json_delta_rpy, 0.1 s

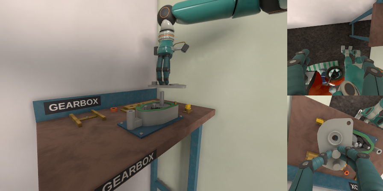R 500 -380 131, -3 3 -100, -53 85 4, 13, tips 0 -15 144, 12 13 146, -12 17 147. L 366 328 345, 0 0 -100, 0 -100 0, 126, tips 0 75 145, 12 -74 147, -12 -74 147. Base. Head -34 10. Camera 170 -53 148, 81 -56 -17, -57 -82 0

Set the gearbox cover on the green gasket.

{"right": {"position": {"x": -8.0, "y": 15.8, "z": 5.3}, "rotation": {"roll": 0.0, "pitch": 0.1, "yaw": 10.6}, "grip": 0.00}}
